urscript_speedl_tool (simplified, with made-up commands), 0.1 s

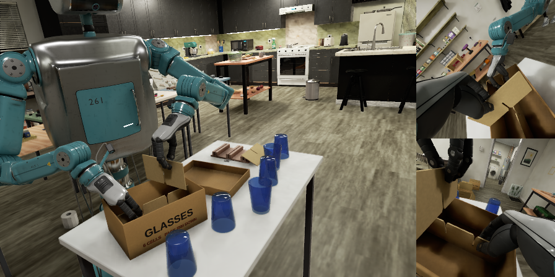R -234 425 650, 35 90 26, 60 0 -80, 6, tips 15 36 125, 21 58 125, 4 57 125. L -138 312 701, -5 100 -6, 58 8 81, 0, tips 15 -40 123, 22 -51 125, 4 -51 125. Base. Camera 498, -3 33 94, 100 8 0

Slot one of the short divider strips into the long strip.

right: speedl(in_tool([0.000, 0.000, 0.000, 0.00, 0.00, 0.00]), a=5)
right: rq_move(238)
right: set_thumb([0.000, 0.000, 0.000])
right: set_index([0.000, 0.000, 0.000])
right: set_middle([0.000, 0.000, 0.000])
left: speedl(in_tool([0.000, 0.002, 0.033, 0.05, 0.01, -0.01]), a=5)
left: rq_move(255)
left: set_thumb([0.000, 0.000, 0.000])
left: set_index([0.000, 0.000, 0.000])
left: set_middle([0.000, 0.000, 0.000])
set_base([0.000, 0.000, 0.00])
